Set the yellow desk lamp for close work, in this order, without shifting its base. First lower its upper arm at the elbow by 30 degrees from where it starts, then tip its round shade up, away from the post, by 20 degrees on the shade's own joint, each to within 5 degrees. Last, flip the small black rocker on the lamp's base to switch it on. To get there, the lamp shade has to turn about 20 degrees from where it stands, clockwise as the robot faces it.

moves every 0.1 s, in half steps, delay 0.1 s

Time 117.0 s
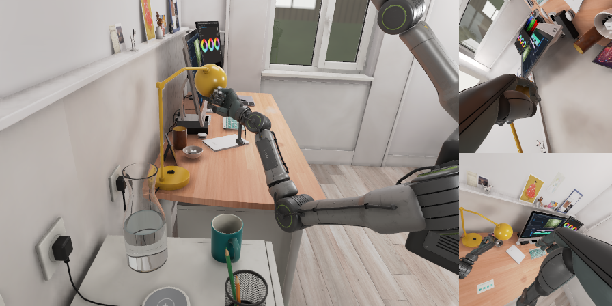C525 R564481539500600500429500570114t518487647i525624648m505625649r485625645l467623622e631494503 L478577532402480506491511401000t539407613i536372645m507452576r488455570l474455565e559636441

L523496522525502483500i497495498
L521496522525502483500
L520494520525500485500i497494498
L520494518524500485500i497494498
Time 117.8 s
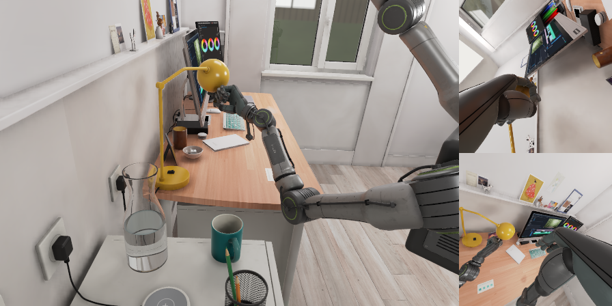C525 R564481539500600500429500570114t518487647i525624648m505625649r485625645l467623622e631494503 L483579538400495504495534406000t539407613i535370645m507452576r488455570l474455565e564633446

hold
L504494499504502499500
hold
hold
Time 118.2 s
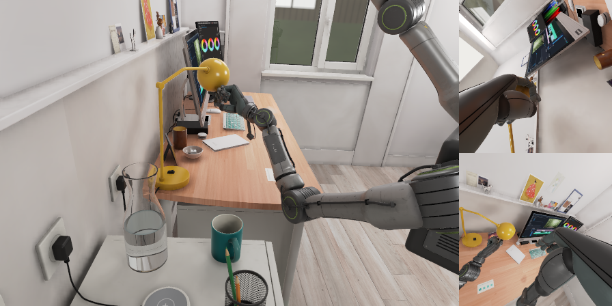C525 R564481539500600500429500570114t518487647i525624648m505625649r485625645l467623622e631494503 L483579539400496504495535407000t539407613i534369644m507452576r488455570l474455565e565633446

hold
L502510489507496493500i496497498
L500528482511492484500
L496550470516486470500i497498499
L490568461523480461500i499499500
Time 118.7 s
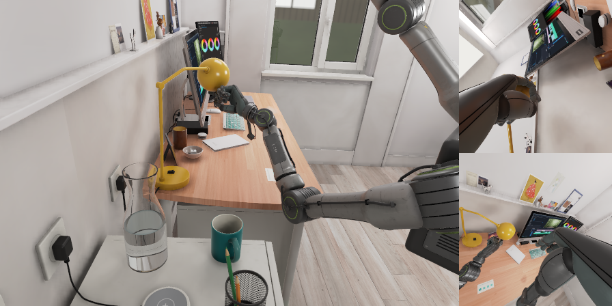C525 R564481539500600500429500570114t518487647i525624648m505625649r485625645l467623622e631494503 L483580538400499502497537407000t539407613i532366643m507452576r488455570l474455565e565633447

L485580458527474452500i502502501
L481582457530472447500i503503502
L479580457532468445500
L480580459534468444500
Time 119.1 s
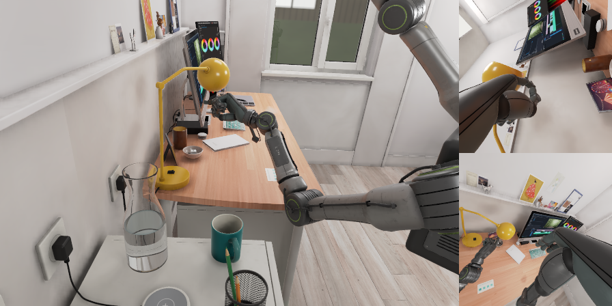C525 R564481539500600500429500570114t518487647i525624648m505625649r485625645l467623622e631494503 L481592532403522493517548414000t539407613i533367644m507452576r488455570l474455565e567635446

L478578460534466446500
L478578462532466447500i500501500
L476576464532466447500
L477572466532464447500
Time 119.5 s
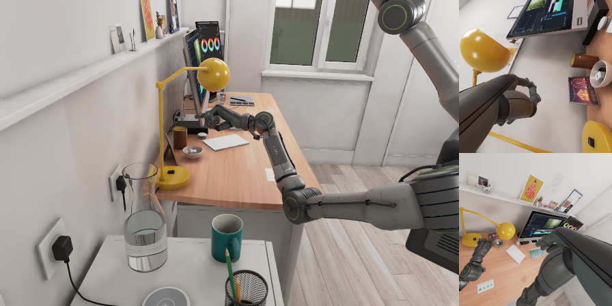C525 R564481539500600500429500570114t518487647i525624648m505625649r485625645l467623622e631494503 L478606525416551484546553428000t539407613i534369645m507452576r488455570l474455565e565633447

L477570466534464446500
L475568466534464448500
L475568466533464449500
L473566467533464449500
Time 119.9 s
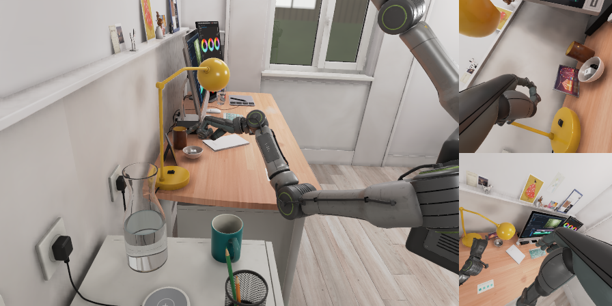C525 R564481539500600500429500570114t518487647i525624648m505625649r485625645l467623622e631494503 L475619520437575482572547449000t539407613i534370645m507452576r488455570l474455565e560629446

L473564467533462449500
L473564465533462449500
L473558465531464451500
L475554466529466453500
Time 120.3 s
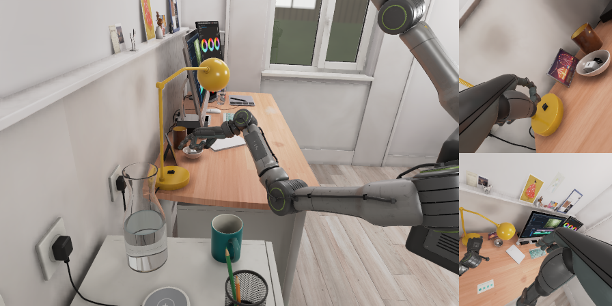C525 R564481539500600500429500570114t518487647i525624648m505625649r485625645l467623622e631494503 L472631516463592487590532472000t539407613i534370645m507452576r488455570l474455565e551624444

L478544470525470460500
L481532475520476467500
L489520484514484479500
hold
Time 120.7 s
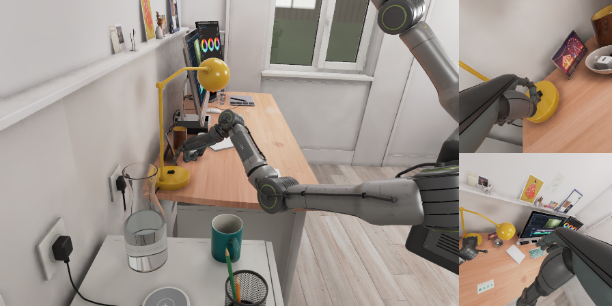C525 R564481539500600500429500570114t518487647i525624648m505625649r485625645l467623622e631494503 L469639511486599496599513491000t539407613i534370645m507452576r488455570l474455565e544620441

hold
hold
hold
L502506500
L502516502
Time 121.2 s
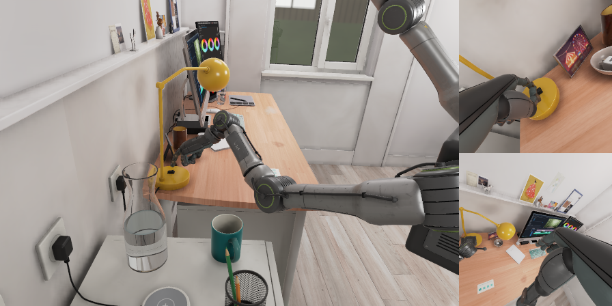C525 R564481539500600500429500570114t518487647i525624648m505625649r485625645l467623622e631494503 L469641511491600499600509496000t539407613i534370645m507452576r488455570l474455565e542619440

L502524502
L502524500
L504524499
L506522499
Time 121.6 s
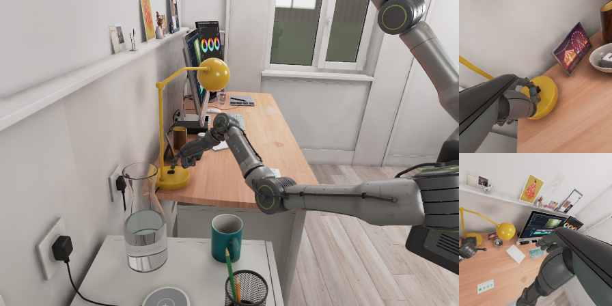C525 R564481539500600500429500570114t518487647i525624648m505625649r485625645l467623622e631494503 L469644511491600499600509496000t539407613i534370645m507452576r488455570l474455565e542620440

L508520498
L508518498
L505516497
hold
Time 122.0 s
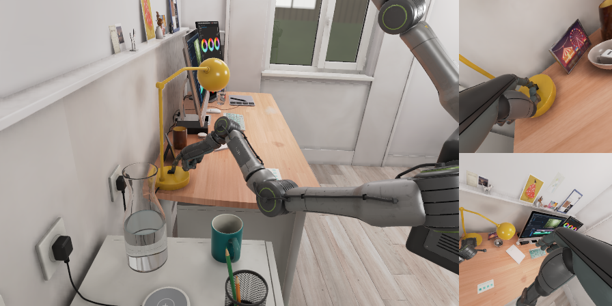C525 R565481539500600500429500570114t518487647i525624648m505625649r485625645l467623622e631494503 L469646511490600500599510496000t539407613i534368644m507452576r488455570l474455565e543622439

L504512497i501502501
hold
Li501503501
Li501504501
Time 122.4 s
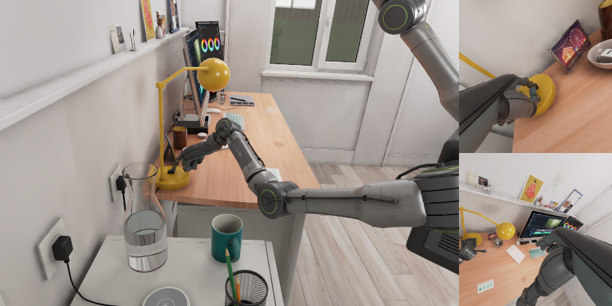C525 R565481539500600500429500570114t518487647i525624648m505625649r485625645l467623622e631494503 L470647511489599500599511496000t539407613i534367644m507452576r488455570l474455565e544624439

L502506498
L502494498i501505502
L506476499
L518454498
L535434499i500504502
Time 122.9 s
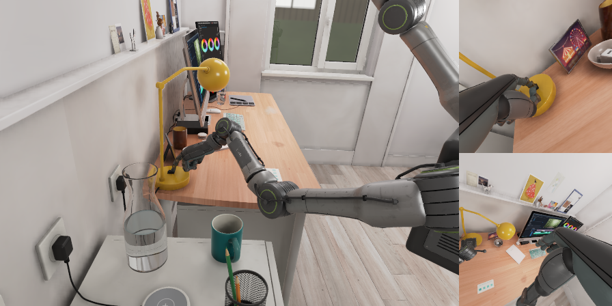C525 R564481539500600500429500570114t518487647i525624648m505625649r485625645l467623622e631494503 L470646511490599500599510496000t539407613i535369644m507452576r488455570l474455565e544623439

L562426496i499499500
L587428495i499498499
L607440493
L615454493i500498499
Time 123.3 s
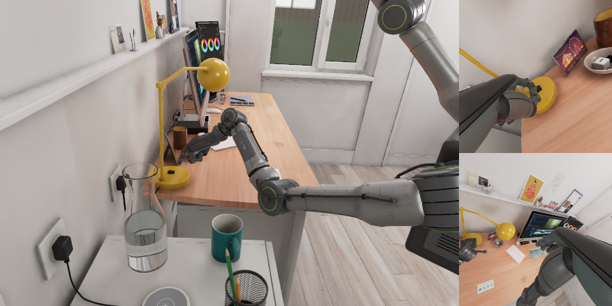C525 R564481539500600500429500570114t518487647i525624648m505625649r485625645l467623622e631493503 L477636511491600500599509496000t539407613i534371645m507452576r488455570l474455565e546623441

L609468492
L593476494
L562484494
hold
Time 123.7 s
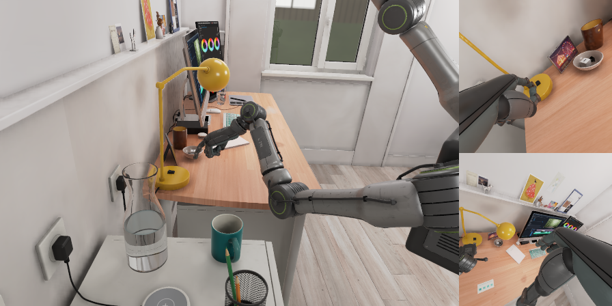C525 R564481539500600500429500570114t518487647i525624648m505625649r485625645l467623622e631494503 L493630510491600500599509496000t539407613i534369644m507452576r488455570l474455565e554627444

hold
hold
hold
hold
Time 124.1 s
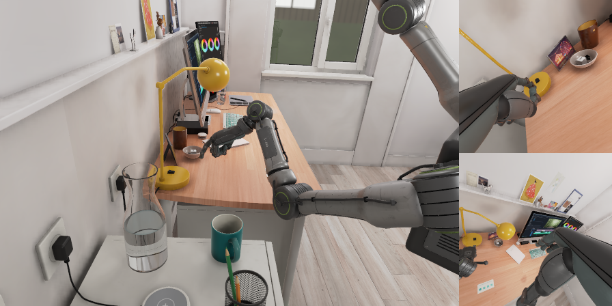C525 R564481539500600500429500570114t518487647i525624648m505625649r485625645l467623622e631494503 L497630510491600499600509496000t539407613i534369644m507452576r488455570l474455565e557628445

hold
hold
hold
hold
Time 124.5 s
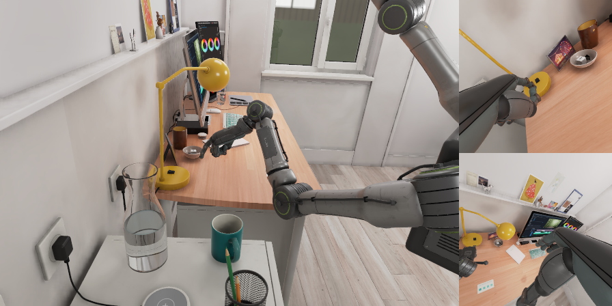C525 R564481539500600500429500570114t518487647i525624648m505625649r485625645l467623622e631494503 L497630510491600499600509496000t539407613i534369644m507452576r488455570l474455565e557628445

hold
hold
hold
hold
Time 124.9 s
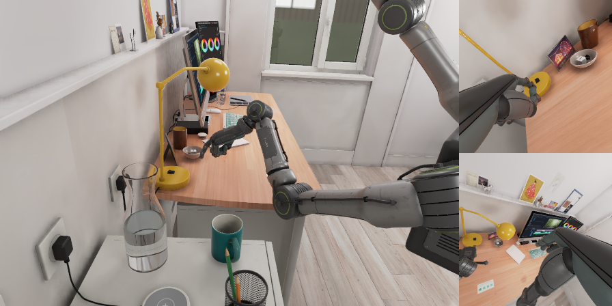C525 R564481539500600500429500570114t518487647i525624648m505625649r485625645l467623622e631494503 L497630510491600499600509496000t539407613i534369644m507452576r488455570l474455565e557628445

done
